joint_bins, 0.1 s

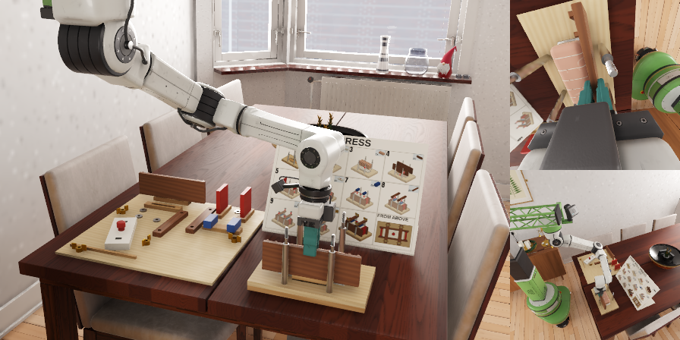R joints -13 62 100 95 -62 -84 -12, 646 -287 113, 0 1 -100, -96 -28 0, 11. Torso joints 520. Base. Camera -343 -820 694, 77 54 -33, 58 -82 2

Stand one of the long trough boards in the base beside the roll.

128 127 129 127 129 129 128 1 128 128 128 128
